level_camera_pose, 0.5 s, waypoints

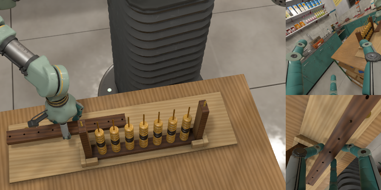R -226 1119 593, 1 100 -1, -18 1 98, 48, tips 0 -36 147, 26 16 145, -25 15 146. L 508 872 779, -49 7 -87, -87 4 49, 142, tips 0 82 147, 71 -41 147, -71 -41 147. Camera 2013, 0 85 53, 100 0 0
R443780398501600499482501598048t500500500i500500500m500500500 L627718445451507413413504549142t500500500i500500500m500500500

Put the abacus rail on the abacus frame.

R462753406500600500480500598033t500512497i500493499m501492498
